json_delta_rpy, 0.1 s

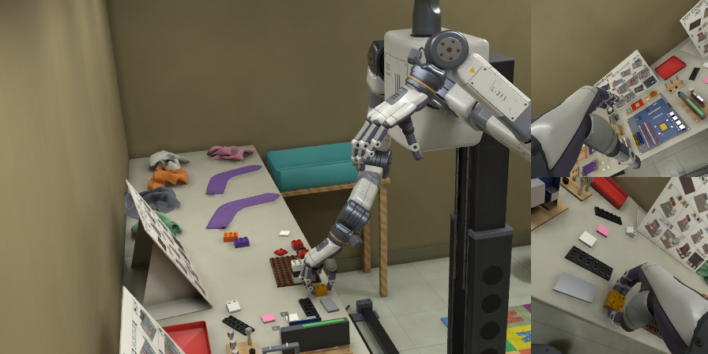R 348 -8 21, 0 0 -100, 100 -7 0, 30, tips 15 24 124, 24 69 125, 7 69 125, -10 40 66, -21 39 59. L 311 451 537, 0 0 -100, -100 0 0, 96, tips 15 12 123, 21 -106 124, 4 -106 125, -13 -107 122, -28 -104 102. Base. Camera 715 1605 948, -14 -93 -34, -98 17 -7

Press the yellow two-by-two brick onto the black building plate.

{"right": {"grip": 0.12, "thumb": {"thumb_x": 2.0, "thumb_y": 11.9, "thumb_z": -5.9}, "index": {"index_x": -0.9, "index_y": -5.8, "index_z": -1.8}, "middle": {"middle_x": 0.0, "middle_y": -5.8, "middle_z": -2.7}, "ring": {"ring_x": 0.0, "ring_y": -1.0, "ring_z": -1.0}, "little": {"little_x": 1.0, "little_y": -1.0, "little_z": -1.0}}}
